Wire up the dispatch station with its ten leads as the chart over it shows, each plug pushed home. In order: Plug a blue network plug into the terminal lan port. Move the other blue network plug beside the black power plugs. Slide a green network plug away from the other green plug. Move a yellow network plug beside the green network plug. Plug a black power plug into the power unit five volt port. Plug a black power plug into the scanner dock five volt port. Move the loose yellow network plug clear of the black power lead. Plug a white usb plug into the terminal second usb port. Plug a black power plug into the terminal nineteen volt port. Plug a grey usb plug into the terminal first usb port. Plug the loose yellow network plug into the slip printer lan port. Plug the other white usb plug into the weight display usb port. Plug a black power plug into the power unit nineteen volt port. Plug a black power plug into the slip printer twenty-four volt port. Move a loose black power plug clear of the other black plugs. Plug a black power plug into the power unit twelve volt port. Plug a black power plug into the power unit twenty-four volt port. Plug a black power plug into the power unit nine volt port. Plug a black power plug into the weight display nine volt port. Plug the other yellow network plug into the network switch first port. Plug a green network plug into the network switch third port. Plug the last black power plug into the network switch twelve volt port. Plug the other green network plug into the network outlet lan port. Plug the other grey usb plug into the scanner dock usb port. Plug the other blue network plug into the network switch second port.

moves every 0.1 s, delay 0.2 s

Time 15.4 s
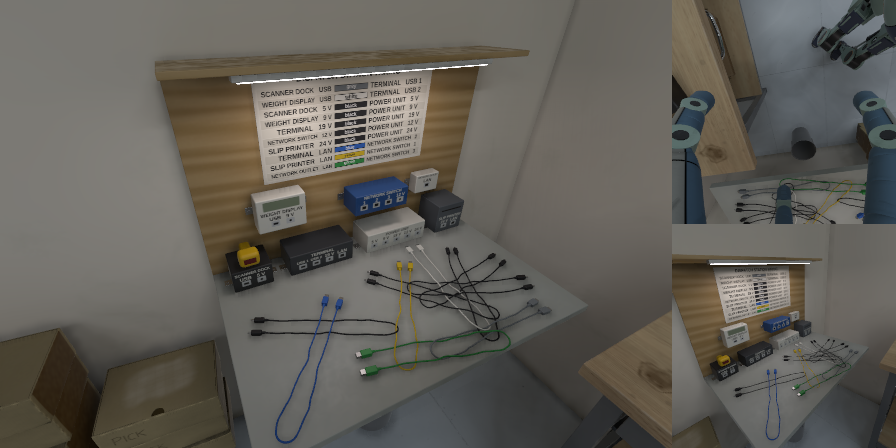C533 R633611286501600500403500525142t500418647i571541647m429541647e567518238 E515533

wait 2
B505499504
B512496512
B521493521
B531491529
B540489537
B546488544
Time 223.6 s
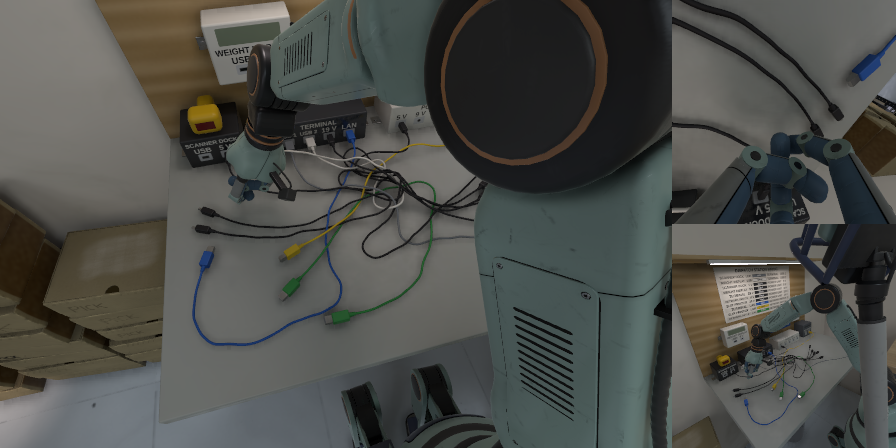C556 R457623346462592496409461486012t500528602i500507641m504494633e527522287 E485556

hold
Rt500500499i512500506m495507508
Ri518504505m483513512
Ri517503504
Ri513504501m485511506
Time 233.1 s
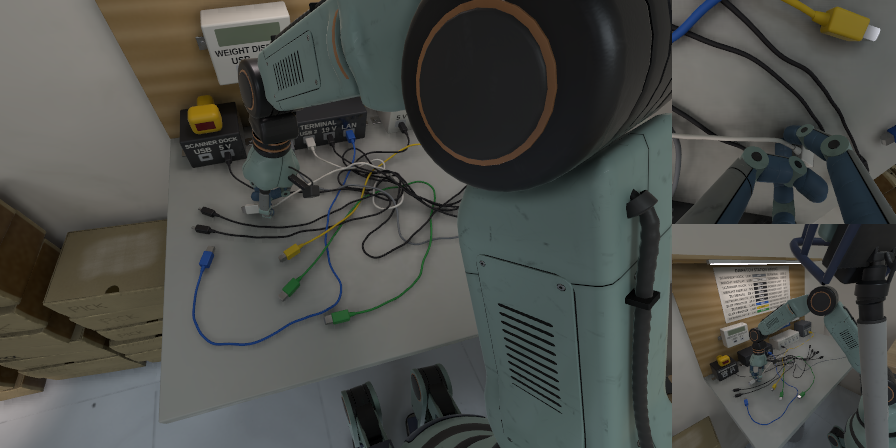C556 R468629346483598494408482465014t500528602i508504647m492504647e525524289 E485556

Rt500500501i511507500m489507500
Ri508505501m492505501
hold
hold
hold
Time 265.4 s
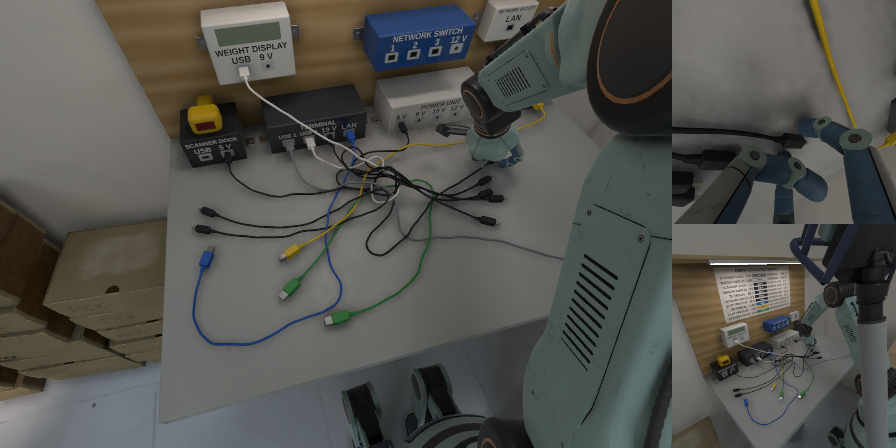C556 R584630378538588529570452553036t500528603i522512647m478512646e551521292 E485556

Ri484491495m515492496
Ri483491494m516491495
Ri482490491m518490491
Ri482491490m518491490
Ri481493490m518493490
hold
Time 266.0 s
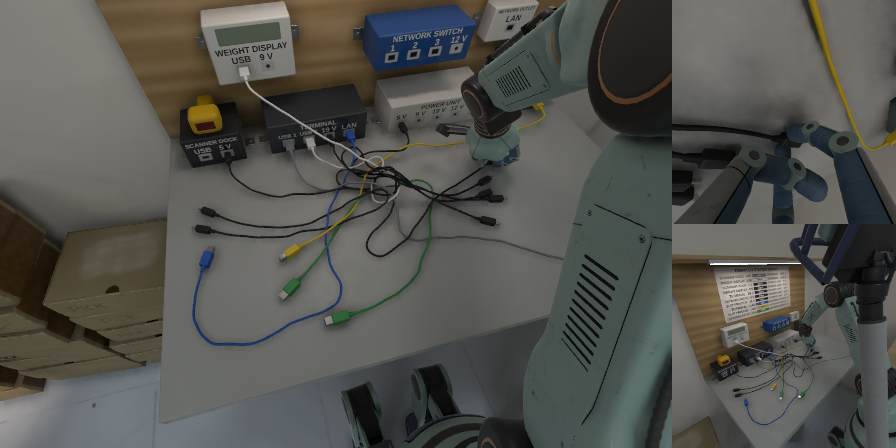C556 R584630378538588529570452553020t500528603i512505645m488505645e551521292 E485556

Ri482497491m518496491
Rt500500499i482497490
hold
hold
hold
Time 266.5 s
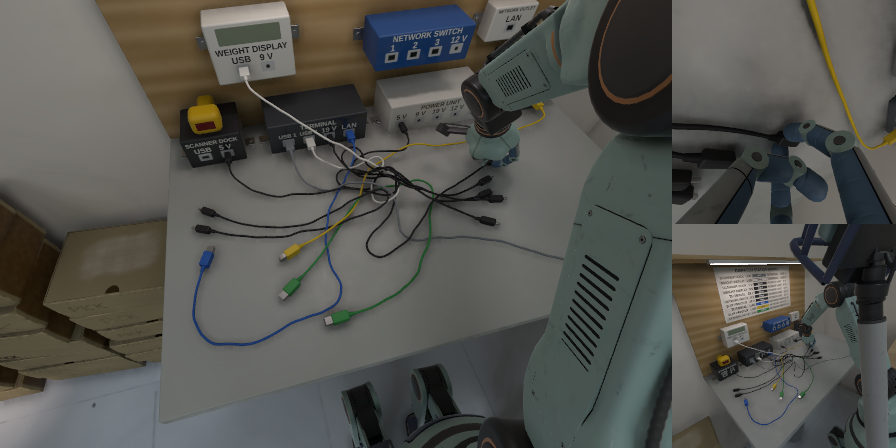C556 R584630378539588529570452553018t500528602i511502644m488502645e551521292 E485556

R499489500
R498477502499496501500
R495475506497487502500
R492480512496478503500
R490485515496472504500
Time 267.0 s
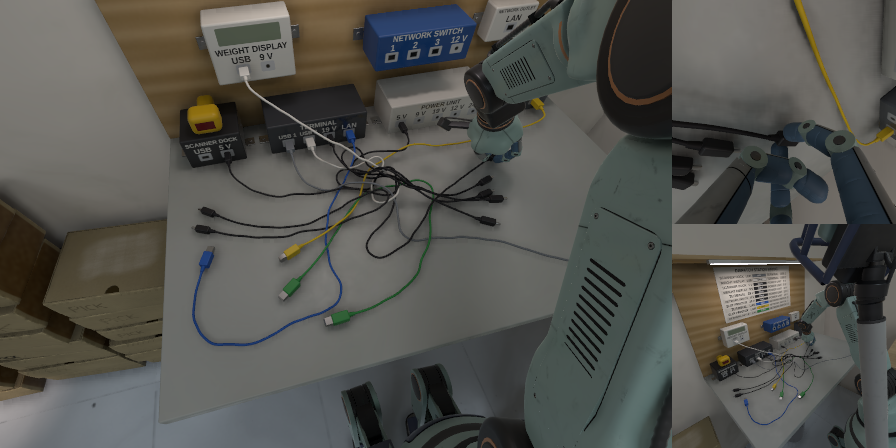C556 R583626378538588529569452554018t500528602i511502644m488501645e550520289 E485556

R489488516498470503500
R488490517499470502500
R488491517500469502500
R488494517502470502500
R488496518504470501500
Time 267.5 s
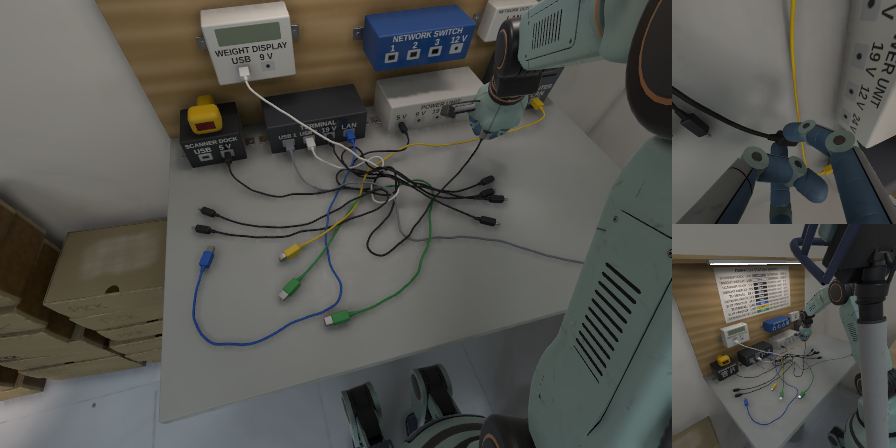C556 R577617387517591538536458584018t500528602i511501644m488501645e552518287 E485556

R488498518505471500500
R489499516506473500500
R491499513506479500500
R494499509504485500500
R497500504502492500500
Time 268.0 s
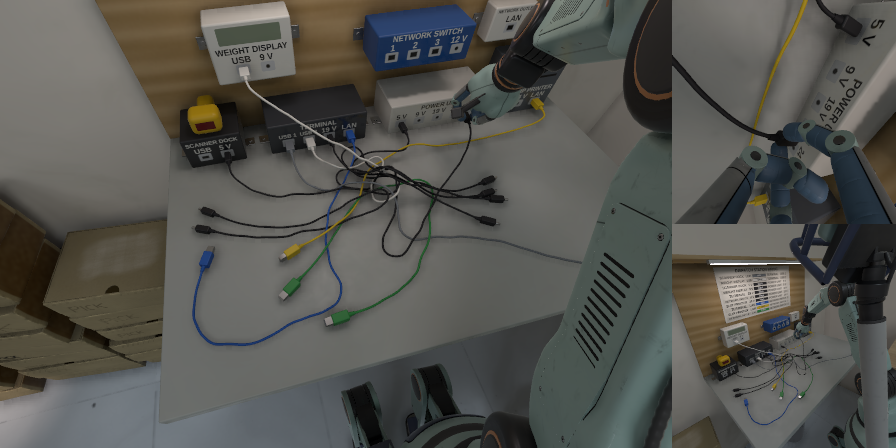C556 R570614396494588546490453588018t500528602i511501644m488501644e555521291 E485556

R499500501
hold
R500500500
hold
R498504500
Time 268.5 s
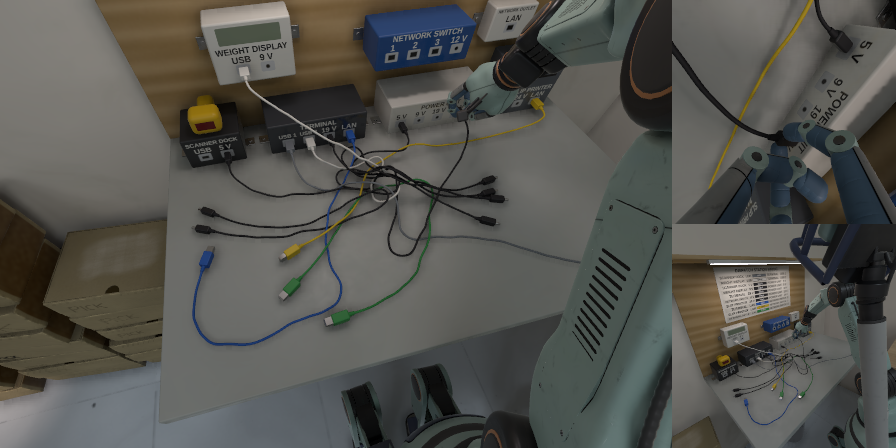C556 R568614398487587548478450584018t500528602i511501644m488501644e556522292 E485556

R494511500501499500500
R490518500502499500500
R488522500502499501500
R489520503502499501500
R491513507
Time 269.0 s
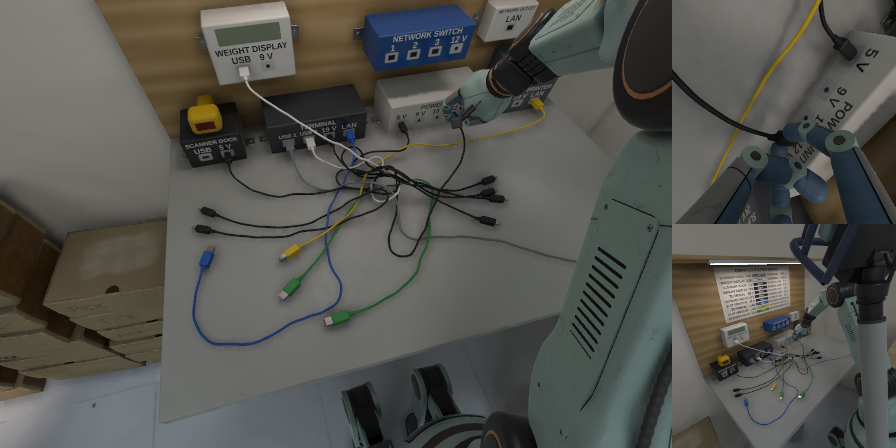C556 R566619398487586549477449583018t500528602i511501644m488501644e555523294 E485556

R494506508
R497501505500499500500
hold
hold
R501500500501501501500
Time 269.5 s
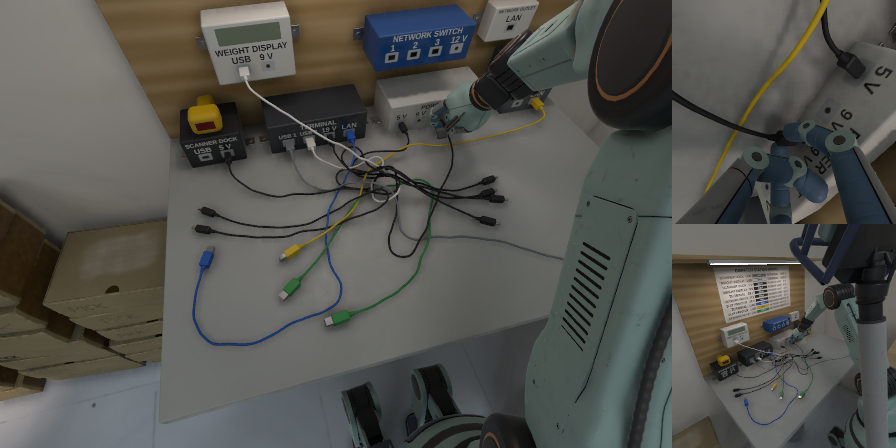C556 R562625401486585550476448582018t500528602i511501644m488501644e555525297 E485556

R501499500
R500499501
R499500502
R499500502
R499500503
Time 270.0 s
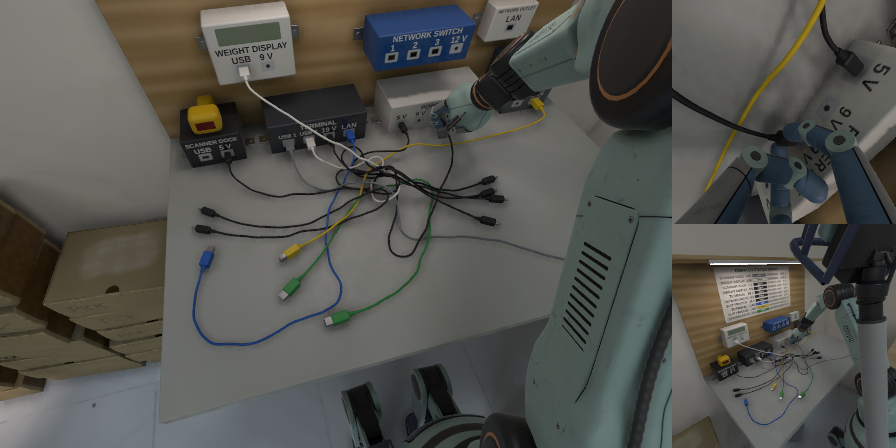C556 R562624401485585551477447581018t500528602i511501644m488501644e555525297 E485556

R499500503
R499500503
R499500503
R499500504
hold
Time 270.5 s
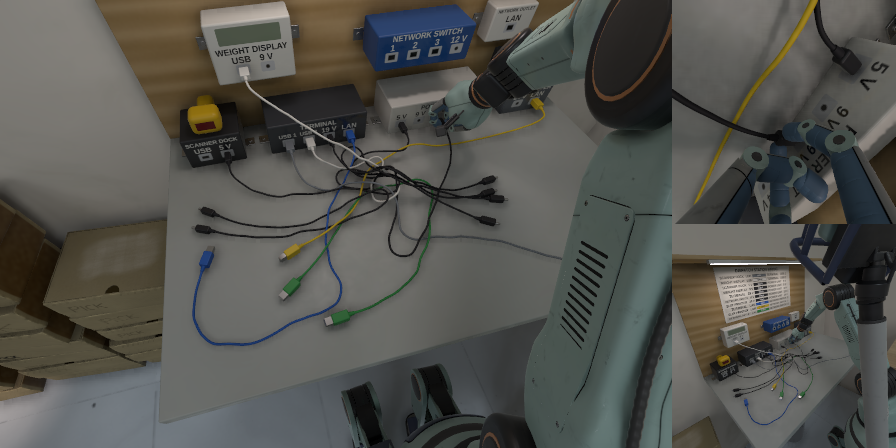C556 R562624403485585551477447581018t500528602i511500644m488500644e555526298 E485556

R499500504
R499500505
R499501505500500501500
R500501506498500507500
R500501507497500512500
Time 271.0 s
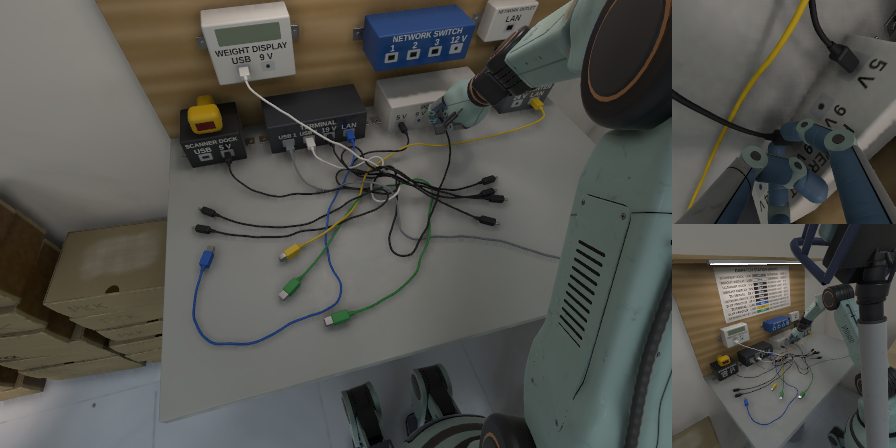C556 R561624404485585551477447582018t500528602i511498643m488497643e555526299 E485556

R499501507500500503500
R497501506503500490500
R495501505504500483500
R496501506504500484500
R498501507502500496500
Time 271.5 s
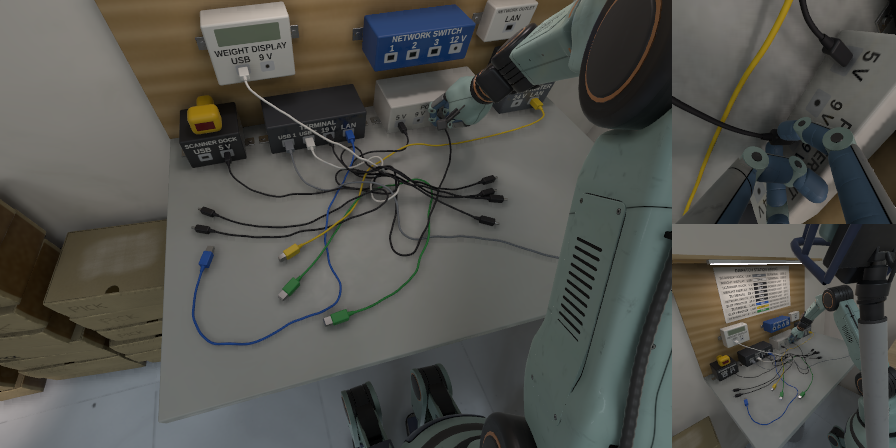C556 R561624405483585550478447582019t500528602i511495642m488495643e556528301 E485556

R499501506499500509500
R500501507498500509500
R499501507499500504500
hold
hold
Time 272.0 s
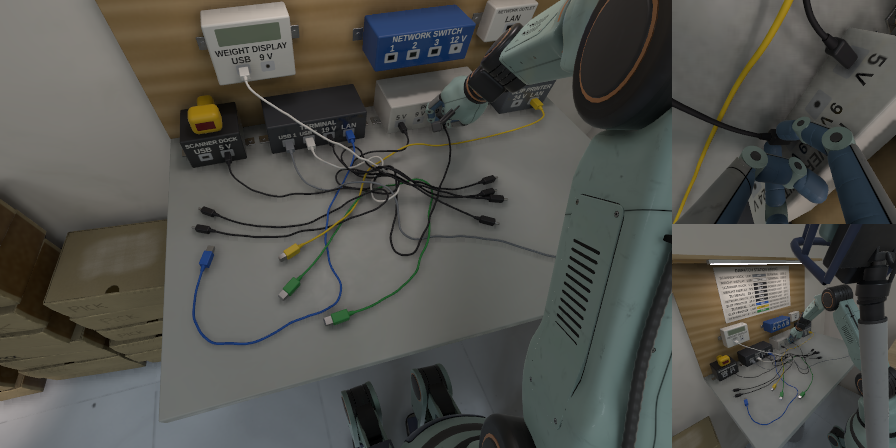C556 R561624406486585551477447581020t500528602i511494641m488494642e555528301 E485556

R499501504
hold
R499501505
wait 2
R499501504
R500501499
R501501495
R501501496
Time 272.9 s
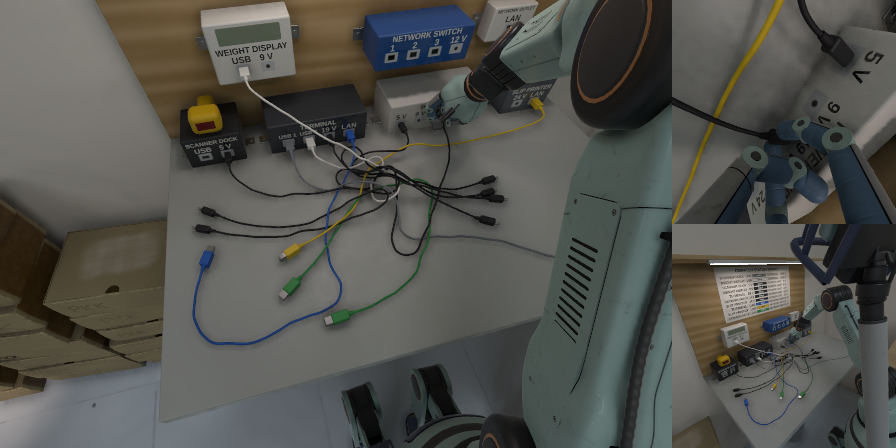C556 R561624407485585551477447582020t500528602i511494641m488493642e555528301 E485556

hold
hold
hold
Rt500500499i501503498m499503498
Ri510506499m490506499
hold
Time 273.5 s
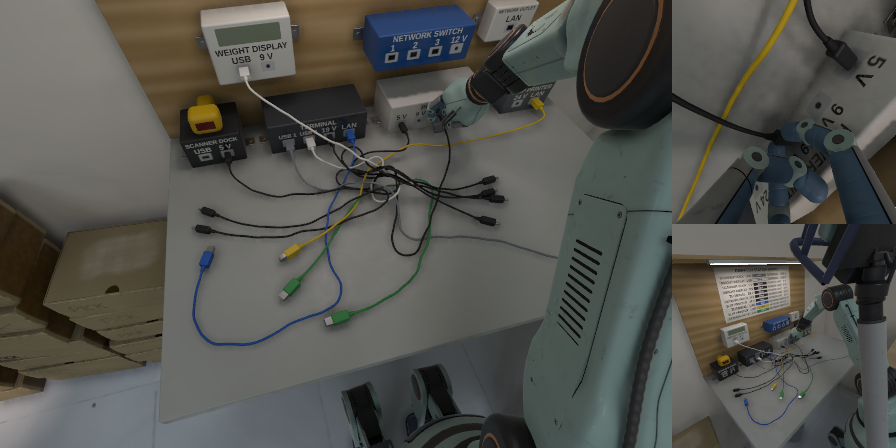C556 R561624405485585551477447581018t500528602i511499643m488498644e555527299 E485556

Rt500500501i510505498m490505498
Rt500500502i506506502m495506502
Ri500505504m500506503
Ri497504504m503505504
Ri496502503m504502502
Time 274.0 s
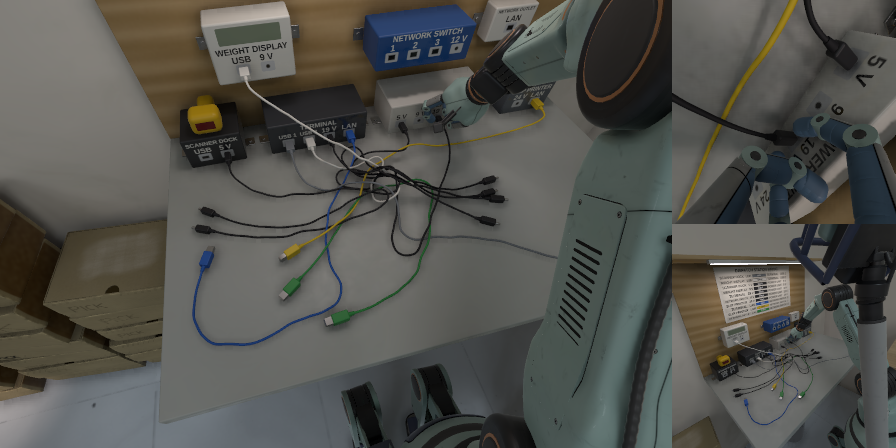C556 R561624405485585551477447581035t500528602i523507642m477506643e555527299 E485556

Rm505502502
Rm507503502
Rm507504502
Rm506505501
R500499499m502506500
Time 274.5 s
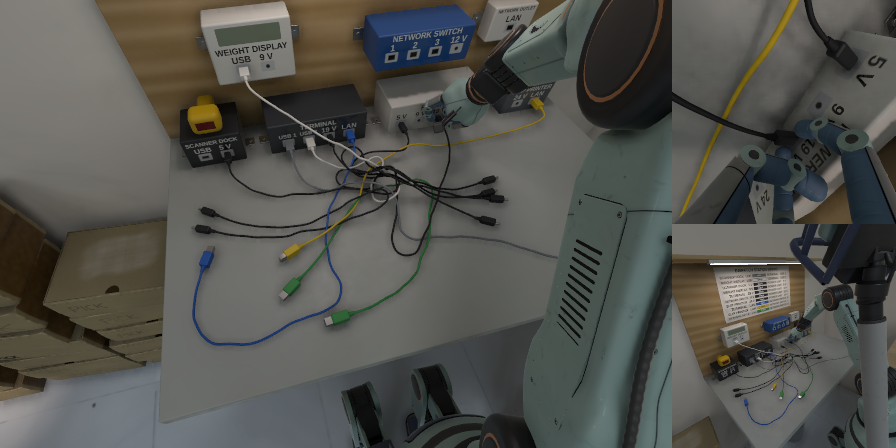C556 R561624405485585551477447581030t500528603i519510646m483509647e555527299 E485556

R502492493500501500500m497506499
R504485486499503501500m493506498
R506483479496510501500m493500498
R508486475493518502500m497497500
R508491475492523502500i499500500m500496501
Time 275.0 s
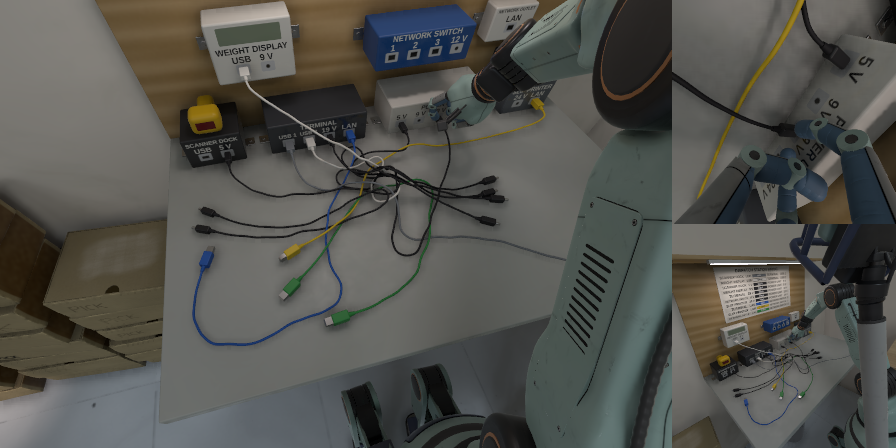C556 R562621402486585551479447582032t500528603i519510646m484514646e555524296 E485556

R509494476492526501500m502497501
R508496477492528501500
R508496478493528500500
R508498478495528499500
R508499478496528499500
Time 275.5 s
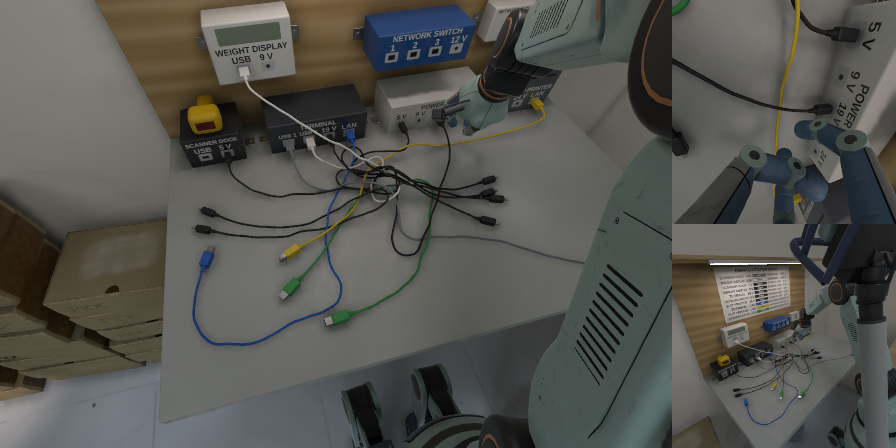C556 R567616387505591541523459588031t500528603i518510646m482511647e552518286 E485556

R508500478497528498500
R509502478498528497500
R508503479500528497500
R508504479501528496500
R507505480502526495500
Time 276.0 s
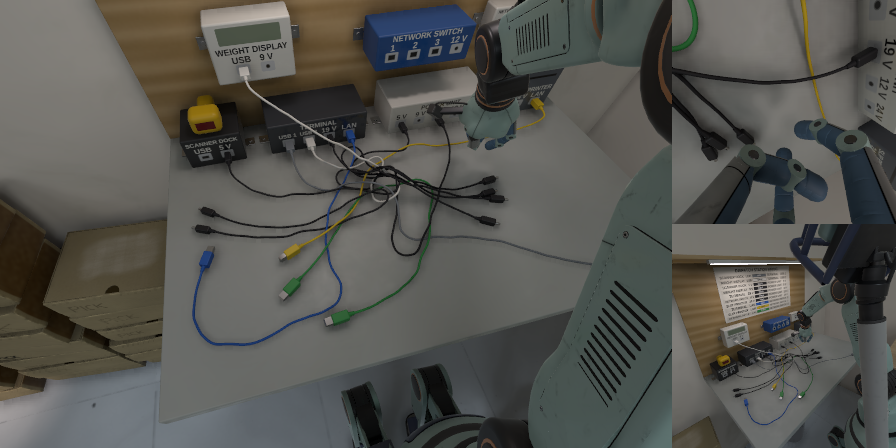C556 R572616375526592528563462568031t500528603i518510646m482510647e549516282 E485556

R507505481503525495500
R506504486502519496500
R504503490502513497500
R502502495501507499500
hold
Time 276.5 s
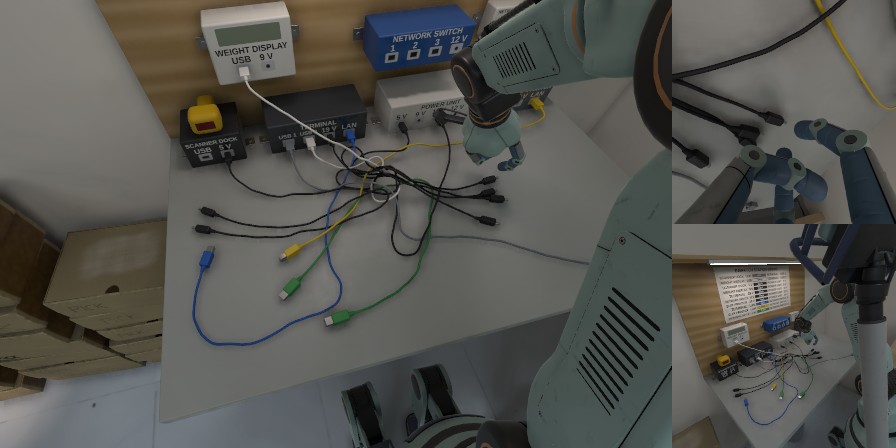C556 R577618365542589518582454535031t500528603i518510646m482510647e548515281 E485556

hold
hold
R501512500500501499500
R502524500500503498500
R502527501
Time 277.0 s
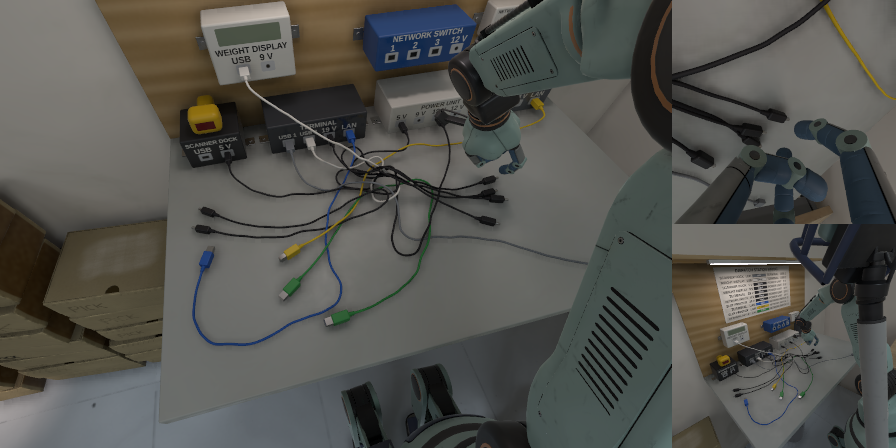C556 R577619364543589517583454531030t500528603i518510646m482510647e547515281 E485556

R501523501
R501513500
hold
hold
hold
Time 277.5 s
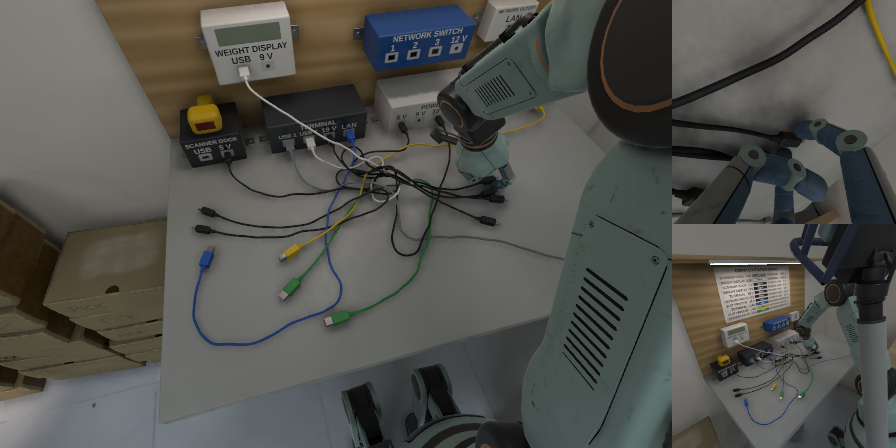C556 R578630364545588515583452529030t500528603i518510646m482510647e547519288 E485556

Ri485491495m516491495
Ri484491494m517490494
Ri484491493m516491493
Ri482492491m519491489
Ri481494491m519493489
Ri482496491
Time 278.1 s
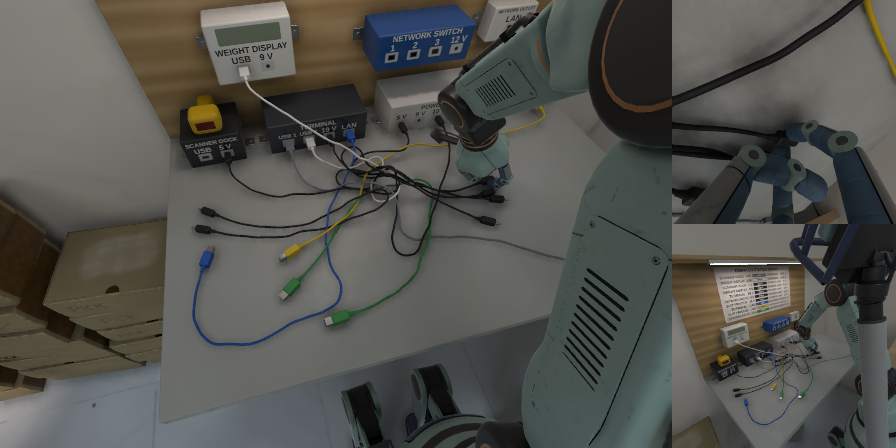C556 R578630364545588516583452529020t500528603i512504645m488504645e547519287 E485556

Rm519496490
Rt500500499
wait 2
R501490501500501500500
R504479503
R516476511500503499500
R529480520501505499500
